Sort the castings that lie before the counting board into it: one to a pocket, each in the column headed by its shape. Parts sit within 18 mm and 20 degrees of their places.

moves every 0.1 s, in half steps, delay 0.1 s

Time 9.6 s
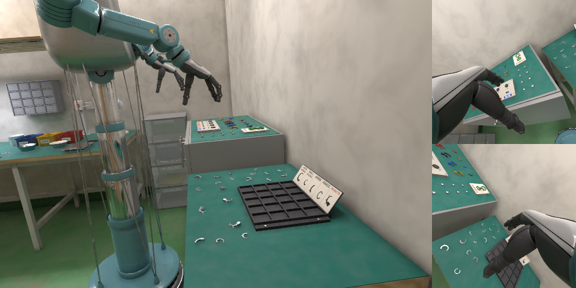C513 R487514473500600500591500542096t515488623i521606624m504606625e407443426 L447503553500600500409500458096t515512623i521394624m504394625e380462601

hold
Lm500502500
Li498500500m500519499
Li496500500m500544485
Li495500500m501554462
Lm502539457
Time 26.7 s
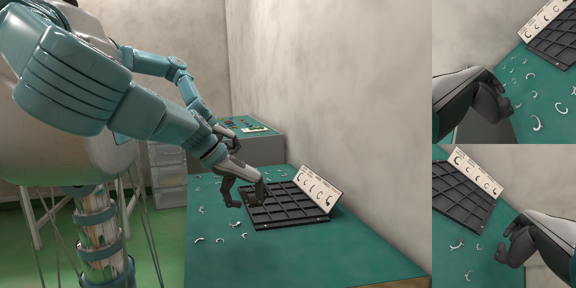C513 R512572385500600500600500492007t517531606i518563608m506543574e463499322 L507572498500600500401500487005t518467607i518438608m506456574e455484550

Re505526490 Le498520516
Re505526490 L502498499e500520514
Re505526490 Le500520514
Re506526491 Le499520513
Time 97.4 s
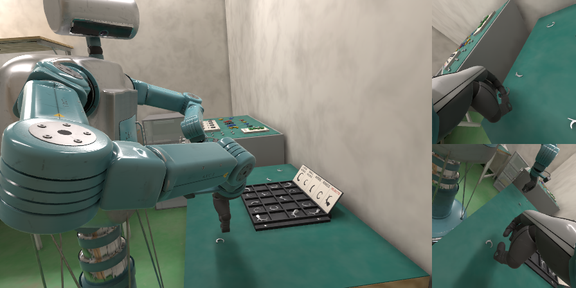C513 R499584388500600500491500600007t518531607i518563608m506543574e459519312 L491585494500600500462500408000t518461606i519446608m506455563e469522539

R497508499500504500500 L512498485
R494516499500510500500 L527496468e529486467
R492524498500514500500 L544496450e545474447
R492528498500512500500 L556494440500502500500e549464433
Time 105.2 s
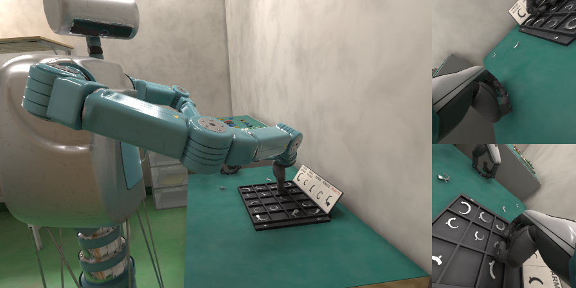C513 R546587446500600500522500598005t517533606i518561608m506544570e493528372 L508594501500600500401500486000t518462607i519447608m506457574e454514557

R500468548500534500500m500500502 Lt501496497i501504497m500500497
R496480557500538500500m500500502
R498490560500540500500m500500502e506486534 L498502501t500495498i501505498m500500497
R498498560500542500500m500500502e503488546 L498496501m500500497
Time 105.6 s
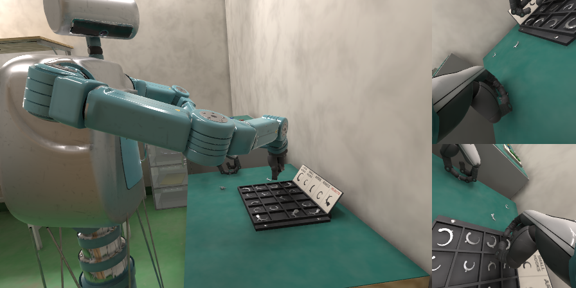C513 R545583457500600499547501588005t517532606i518562608m506544572e495525377 L508594501500600500401500486000t518462606i519447607m506457571e454514557

R500502562502542499500m500500502e499494553 L498488501m500500497
R498504560502540499500m500500502 L499476506i501505497m500500497
R498506556501538502500 L498466508
R498506542501532502500 L499464510t500498499i500503498m500500497
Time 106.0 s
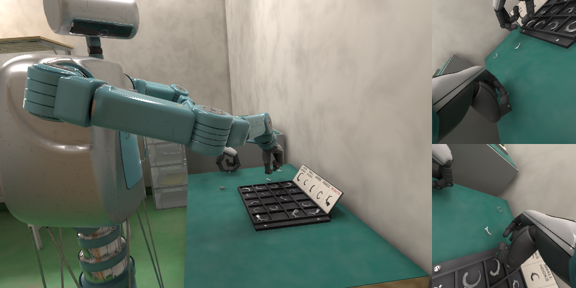C513 R545583469500600500570500571005t517532606i518562608m506543574e494524389 L507589502500600500401500486000t518462606i519447608m507457567e452511559

R498504527502522499500 L499468510t500499499i500502498
R500502512501512497500 L500480504m500499499
Lm500499501
R500502500500500500500 Lt500499500m500500502
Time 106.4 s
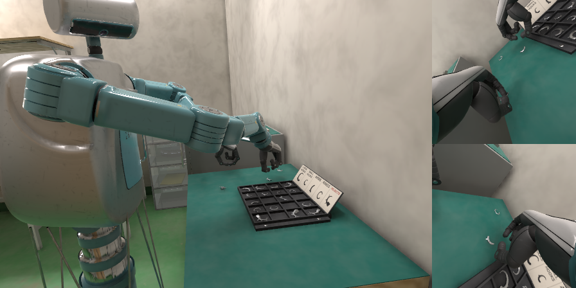C513 R545584473501600500578499563005t517532606i518562608m506544574e493525394 L507585503500600500401500486000t518462606i519447608m507456566e451509560

hold
R500500500
R499508503
R494524509
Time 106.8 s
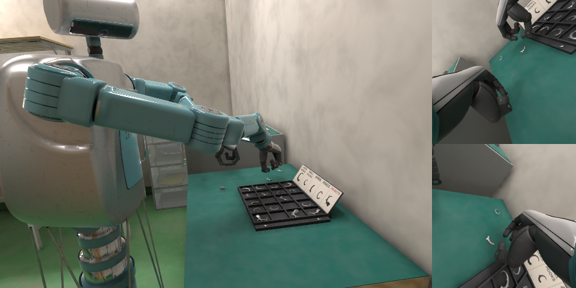C513 R545584473500600500577500563005t517532606i518562608m506544574e492525394 L507585503500600500401500486000t518462606i519447608m507456567e451509560

R490538511
R493544507
R498538504
R498526501
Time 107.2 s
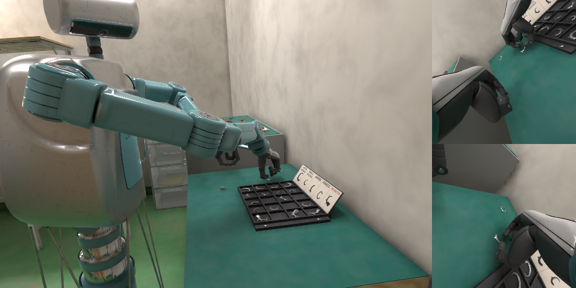C513 R544593475500600500577500563005t517532606i518562608m506544574e490529397 L507585503500600500401500486000t518462606i519447608m507456567e451509560

R500514500
hold
R500502500
R500502500498500501500
hold
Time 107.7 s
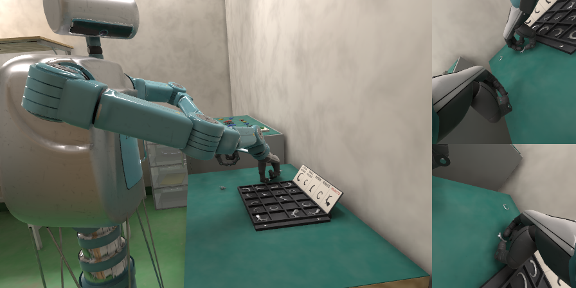C513 R544594475500600500577500563005t517532606i518562607m506544574e489530398 L507585503500600500401500486000t518462606i519447608m507456567e451509560

Rt501500500
Rt501503500i500498501
Rt500505500i500496501
hold
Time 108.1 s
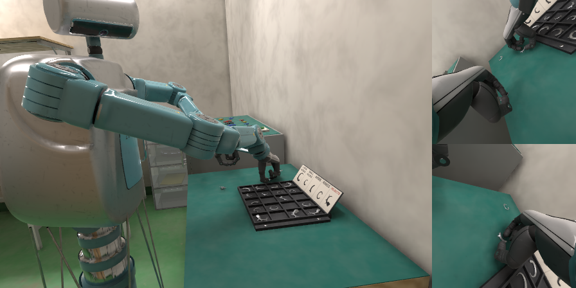C513 R544594475500600500577500563003t518534606i518561608m506544574e489529398 L507585503500600500401500486000t518462606i519447608m507456567e451509560

Ri501495500
Ri501495500
Rt500501500i500495500
Rt500502500i500495500
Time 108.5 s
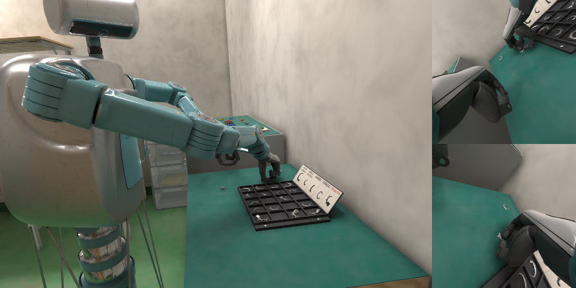C513 R544594475500600500577500563000t517537606i519555608m506544574e489529398 L507585503500600500401500486000t518462606i519447608m507456567e451509560

Rt500502500
Rt500500499i500499500
Rt501502498i501498498m500500499
Rt501504497i501496497m500500497
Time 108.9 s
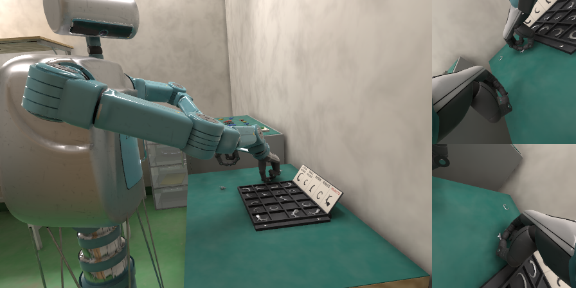C513 R544594475500600500577500563000t517538606i519553608m506544574e489529398 L507585503500600500401500486000t518462606i519447608m507456567e451509560

hold
Rm500500497
R500496500m500500497
R499488498m500500497
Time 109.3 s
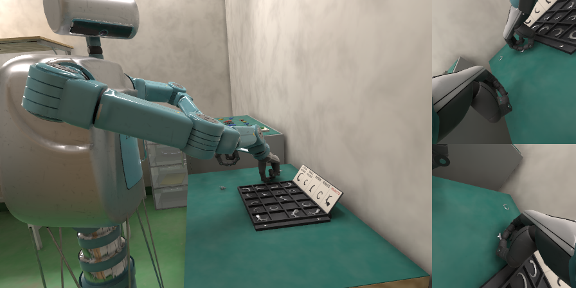C513 R544594475500600500577500563000t518538606i519553607m507544571e489529398 L507585503500600500401500486000t518462606i519447608m507456567e451509560

R502474496m500500497
R507466493t500502499i500498499m500500497
R507464493m500500497
R506470494m500500499e512480485
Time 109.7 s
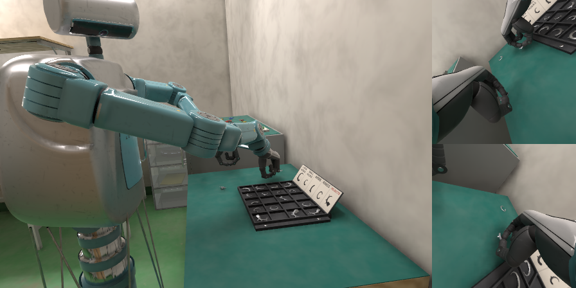C513 R544589474500600500577500563000t518538606i519553607m507544567e491527395 L507585503500600500401500486000t518462606i519447608m507456567e451509560

R504480495m500500501 Le503494501
hold
hold
hold
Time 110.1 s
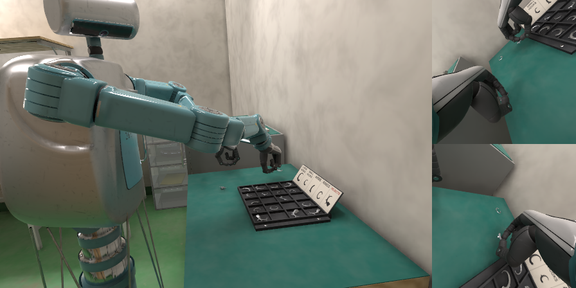C513 R545585473500600500577500563000t518538606i519553607m507544567e492525394 L507585503500600500401500486000t518462606i519447608m507456567e451509560

R495498482
R491498460
R487496435 L500500500
R480494420
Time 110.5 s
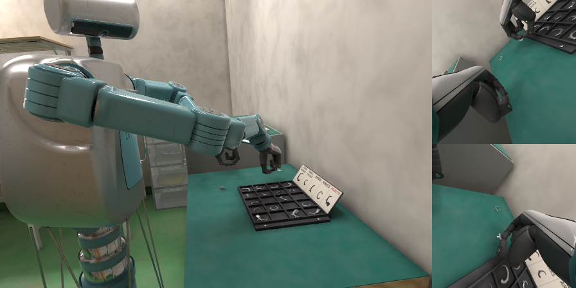C513 R544585468500600500577500564000t518538606i519553607m507544567e494526385 L507585503500600500401500486000t518462606i519447608m507456567e451509560

R477494413500498500500
R477498413
R479502411i501497499m500500499e490496407
R479504411t501503499m500501498e485494410
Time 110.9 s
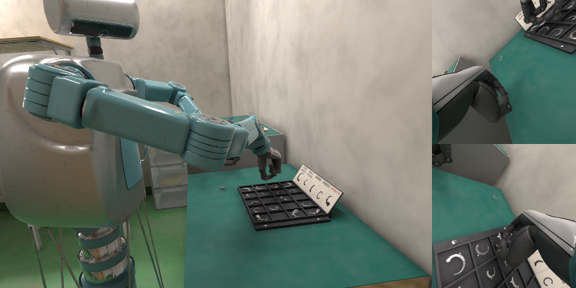C513 R539584450501600500577499564000t518538606i519553607m507544567e493527364 L507585503500600500401500487000t518462606i519447608m507456567e451509560

R478510414t501504499i501496498e479496416
R479518419t500504498m500501498
R484520439499498503500m500500498
R490518459t500505498i500495497m500500498
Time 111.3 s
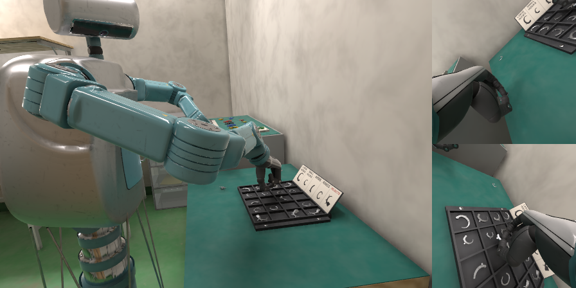C513 R535587432500600500577500564000t518538606i520553608m507545565e488527348 L507585503500600500401500487000t518462606i519447608m507456567e451509560

R495510482
R498504494500500500500
hold
hold
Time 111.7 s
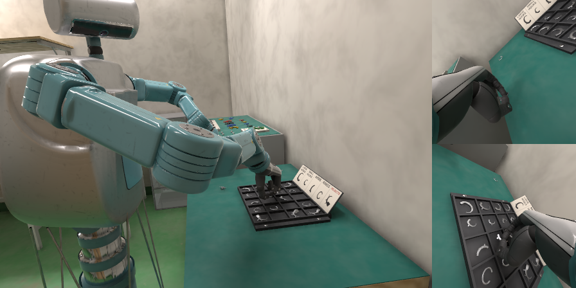C513 R534588428500600500576500565000t517538606i519553608m507545563e487527346 L507585503500600500401500486000t518462606i519447608m507456567e451509560

hold
R500508500t501502499i501497499 L511498484500504500500
R500514500t501500500i500499500 L523498466500508500500
R500514500t500499500i500501500 L539496446500516500500
Rt500498500i500502500 L547496432500522500500
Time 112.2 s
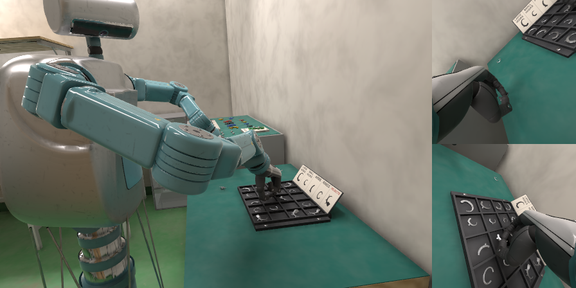C513 R534590428500600500576500565000t518538606i519553608m507545563e487528346 L510585499500600500400500491000t518462606i519447608m507456567e457509556

R500500500t500497500i500503500 L552496426500524500500e558494453
R501494497t500493501i499508500m500499504 L553496423500526500500e558492446
R499482487t500493500i499509500m500498507 L553496423499526498500i501503498e553494445
R494466473t500496500m500498507 L553496423499526498500e549496443
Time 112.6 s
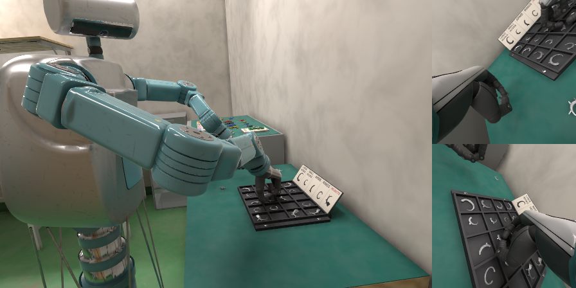C513 R534590428500600500576500565003t518533607i519559608m507544565e487527345 L521584483500600500400499509000t518462606i519447608m507456567e469508545

R488450448m500500506 L553496423499526498500t500498500i501504498e546496442
R485440424m499501504 L553498423500526500500m500500499
R483444407 L551500424500526500500t500497499i500505497m500499498
R481454403m500500502 L553500423499526498500t501496498i501505496m500500497
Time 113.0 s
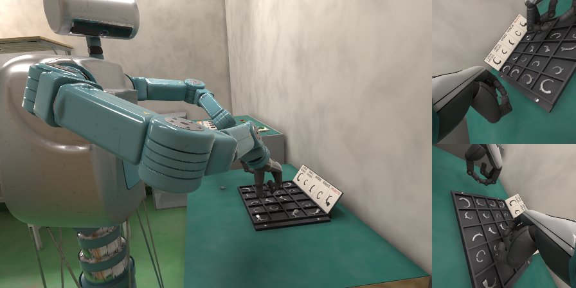C513 R532579415500600500576500565008t518531607i518564608m506543573e481520331 L533584467499600501404499528000t518462607i519447608m507456567e478508532

R479462401m500500501 L553502423499526498500m500499498
R479466401e438458430 L551502424500526500500m500499498e530498421
R481468400e434458435 L551502424500526500500e527498416
R479470401e432462442 L554504425499526498500m500500499e520508413
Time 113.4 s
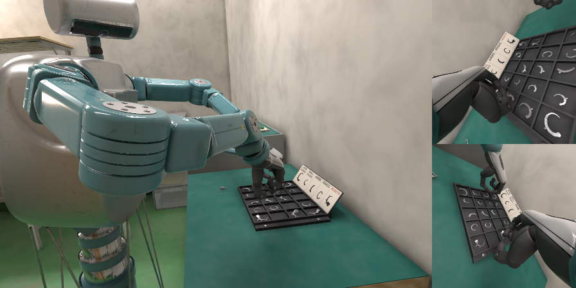C513 R527571394500600500576500565008t518531607i518564608m506543574e468512316 L544584451499600500411499545000t518462606i520447608m507455564e485508515

R481472403 L553510428499526498500
R482474409 L551512431499524498500
R486482430 L537514447499520498500
R491488456 L523516466502512499500
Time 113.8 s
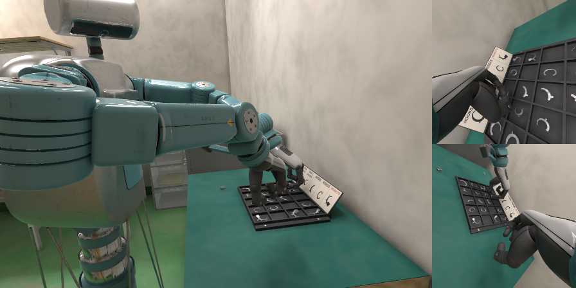C513 R523565375500600500576500565008t518531607i518564608m506543574e455506307 L554586435499600500421500561000t518462606i520447608m507455563e487515496

R496494479 L513512487502506499500
L505506497
L501500502499500498500
L500500500
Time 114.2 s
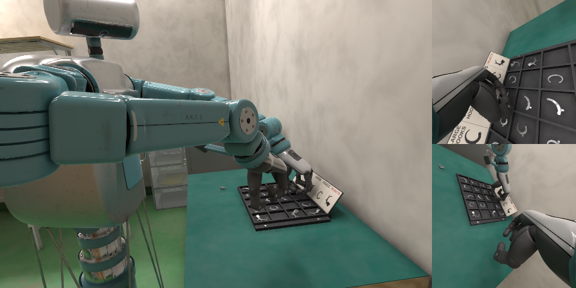C513 R523564371500600500576500565008t518531607i518564608m506543574e453505306 L557588433500600500423500564000t518462606i520447608m507455563e486517492

hold
R498502508 L500506500t500498499i500503498
R496506524500502500500 L500514500t501500500i500501500
R490510547500504500500 L500514500t500501500i500499500
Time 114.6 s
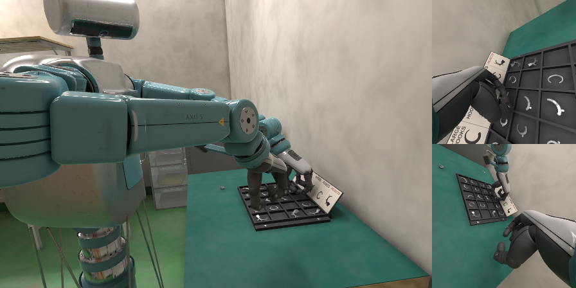C513 R522564372500600500576500565008t518531607i518564608m506543574e454506307 L557589432500600500423500564000t518462606i520447608m507455563e486518491

R483516570500506500500 L500508500t500502500i500498500e495512496
R480518584500506500500 Lt500503500i500497500e496510498
R480518591500506500500 Lt500507500i499491500m500501504
R480520591500508500500 L500490507500498500500t500507501i499490500m500502507
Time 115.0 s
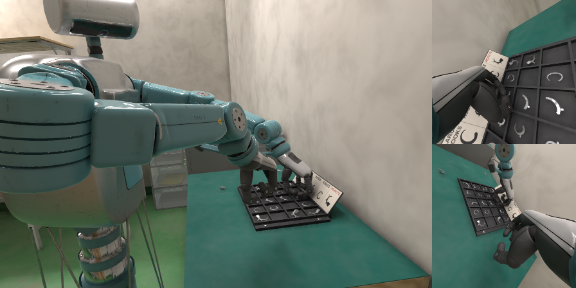C513 R519568387500600500579500561008t518531607i518564608m506543574e463510312 L557590433500600500423500564000t518465606i520445608m507455563e485520491

R480520591500508500500 L501476516500492500500t499504501i498493500m500502507
R479518592500508500500e562532555 L500466538500482500500t500501500m500500506
R479518592500508500500 L500468559500472500500m500499504
R480518591502508499500 L500476578500464500500
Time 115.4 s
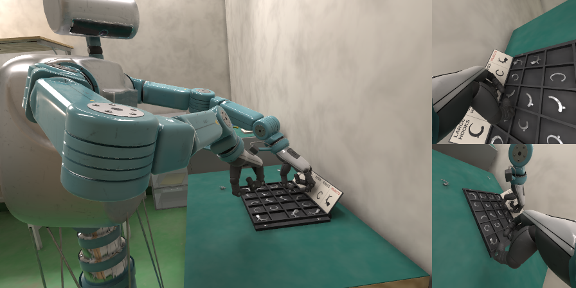C513 R515572406500600500582500557008t518531607i518564608m506543574e475517324 L557585438500600500418500557009t518470607i518436608m507457572e486514501

R480520591502508499500 L501486587500462500500m500500502
R479520590500508500500 L502494589499460503500
R479520590500508500500 L502498589499460503500
R480518591500508500500e536534593 L501498587500462500500
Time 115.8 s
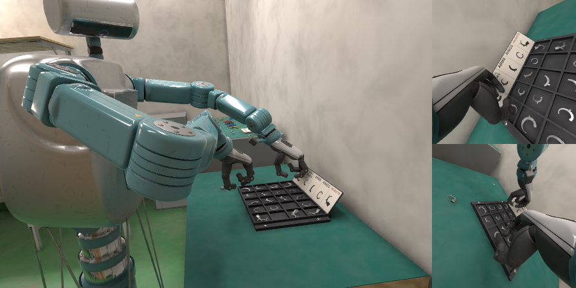C513 R510576425500600500586500552008t518531607i518564608m506543574e485527341 L557582456500600500405500532009t518470606i518436608m507457574e485510514

R480518591500506500500e531528596 L500498588500462500500
R479518592499506498500e522528597 L501500590500460500500
R477520591500508500500e513530598 L502502589500460500500
R479520590500508500500e507526596 L501504587500462500500
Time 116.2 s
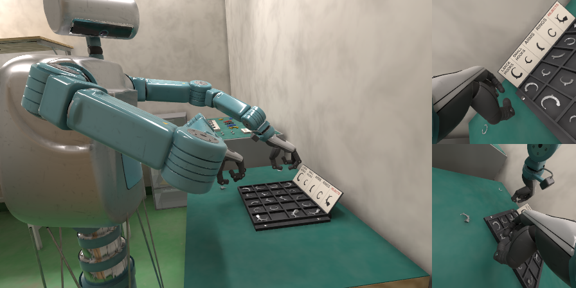C513 R506580445500600500588500547008t518531607i518564608m506543574e490533362 L557582475500600500400500504009t518470606i518436608m507457574e482509524

R481520586500508500500e501522594 L501504587501462502500
R483516573 L501504587501462502500
R487510554502504499500 L503504586500462500500
R493506530 L502506573500468500500
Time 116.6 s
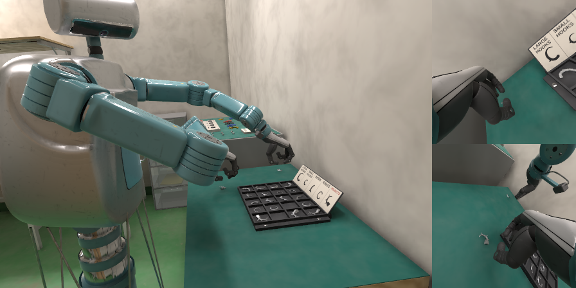C513 R502584461499600500590501543008t518531607i518564608m506543574e489537378 L557583493500600500403500476009t518470606i518436608m507457574e478510531

L499504550502478499500
L500502529502486499500
hold
hold
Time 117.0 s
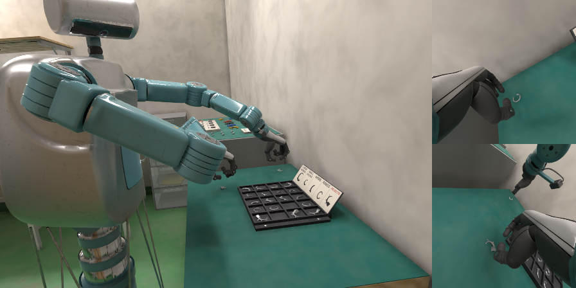C513 R501584464500600500591500542008t518531607i518564608m506543574e489537380 L557584503501600500408500462009t518470606i518436608m507457574e477511533

hold
R497516507
R493532512
R495542510
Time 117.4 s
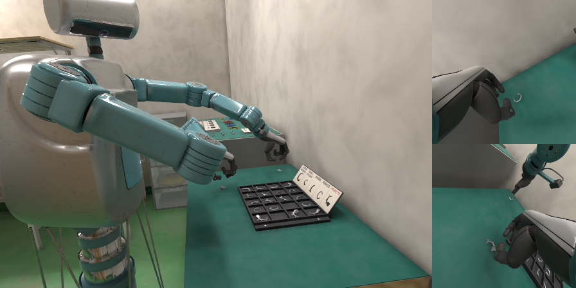C513 R501586464500600500591500542008t518531607i518564608m506543574e488539381 L557584503500600500408500462009t518470606i518436608m507457574e477510533

R497542507
R499532503
R500520500
R500510500 L501500502
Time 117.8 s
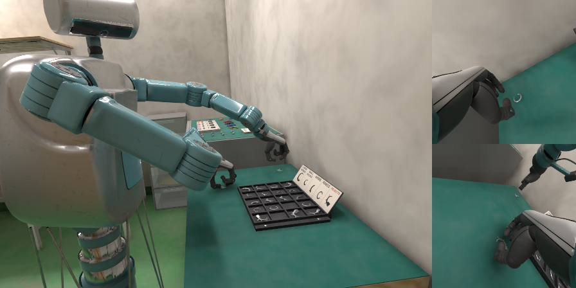C513 R500594466500600500591500542008t518531607i518564608m506543574e486542382 L557584503500600500408500462009t518470606i518436608m507457574e477510533

hold
Ri499500500
hold
L500500500
Rt500505500i500496500 L501504497
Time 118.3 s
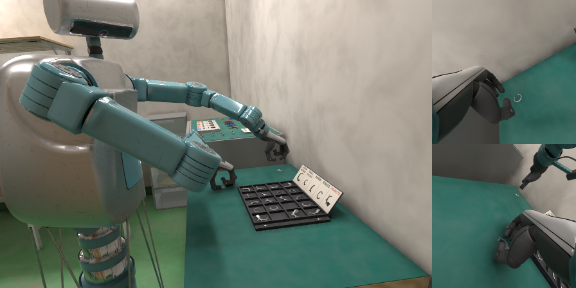C513 R500594466500600501591500542008t518531606i518563607m506543574e486542382 L557584503500600500408500462009t518470606i518436608m507457574e477511533

L501512494
Ri500496500 L503520491e507506486
Ri500496500 L503526491
Rt500501500i500496501 L505526492
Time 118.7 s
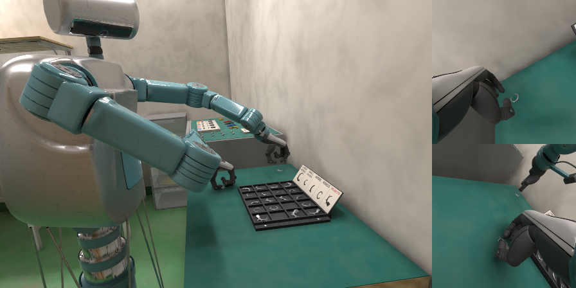C513 R500594466500600501591500542001t518535606i518559607m506543574e486542382 L558587501500600500408500462009t518470606i518436608m507457574e478512531

Rt500501500i500496501 L502526496
Rt500502500i500495500 L501522497
Rt500503500i501495500 L500518500
Ri501495500 L500516500
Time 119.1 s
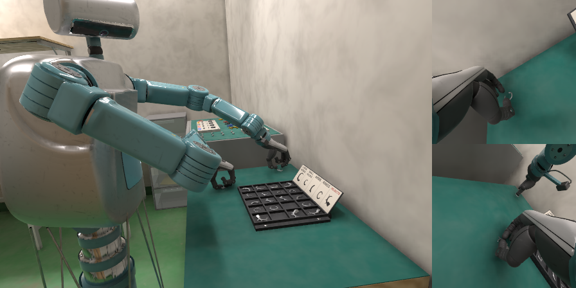C513 R500594466500600501591499542000t518537606i519555608m506543574e486542382 L558592501500600500408500462009t518470606i518436608m507457574e479515529

Rt500503500 L500512500
Rt500499500i499500500 L500508500
Rt500501498i500498498m500500499 L500506500
R499500498t501503497i501496497m500500497e504492502
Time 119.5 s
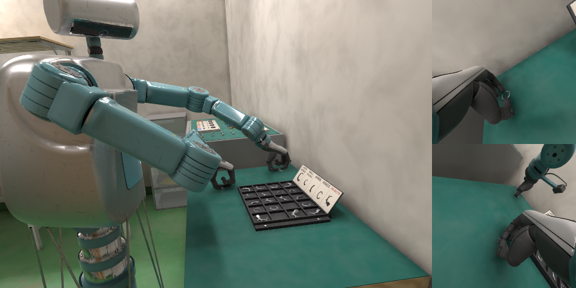C513 R500594466500600501591499542000t517538606i519553607m506543574e486542382 L558594501501600500408501462009t518470606i518436608m507457574e479516528

R499494498i501496498
R501482497m500500497
R503470493i500497499m500500497
R505462492m500500497 Lt499501500
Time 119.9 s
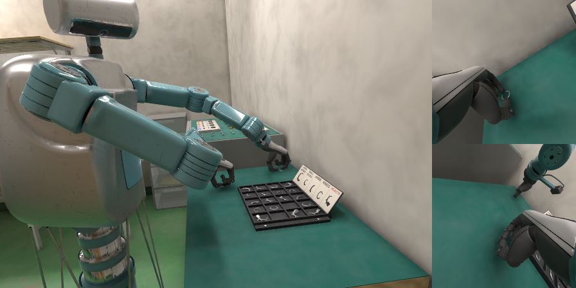C513 R500591465500600500591500542000t518538606i519553607m506543570e487540381 L558594501501600500408501462008t518470606i518436607m507457574e479516528

R506464491m500500497
R505476492
R502488496m500500497
Li500499501
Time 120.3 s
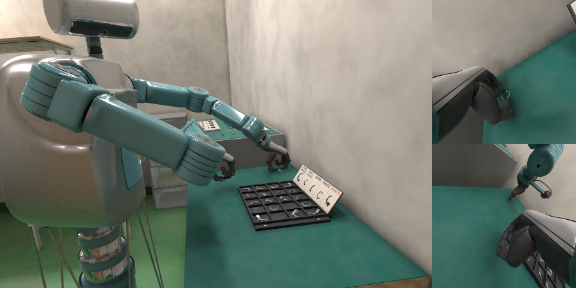C513 R501585464500600500591500542000t518538606i519553607m506544566e488538380 L558594501501600500408501462009t517470606i518436607m507457574e479516528

Rm500500497
hold
R502500499 Lt500497500i500502500
R509500487t500503499m500502499 Lt500495500i500505500
R516498473
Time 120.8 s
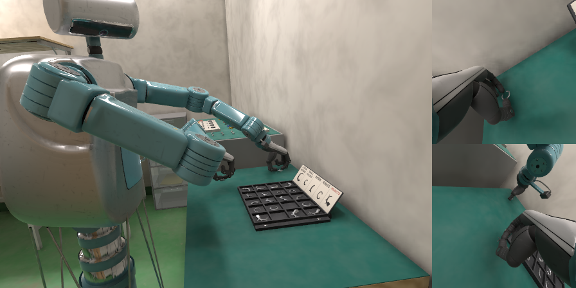C513 R501585463500600500591500542000t518538606i519553607m506544563e488538379 L558594501501600500408501462007t517469606i518437607m507457574e479516528

R527498457 Li500504500
R535496447e509484444 Li500504500
R539496439e508480438 Lt500498500i500504500
R539496439e500482438 Lt500498500i500504501
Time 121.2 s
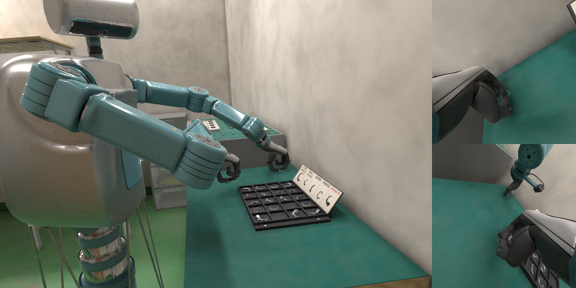C513 R507585454500600500591500542000t518538606i519553608m506545563e490535368 L558594501501600500408501462001t517465606i518442607m507457574e479516528

R539496439e496484438 Lt500497500i500504501
R539498439e495482441 Lt501497500i501505500
R538500437 Lt500497500
R539500439 Lt500496500
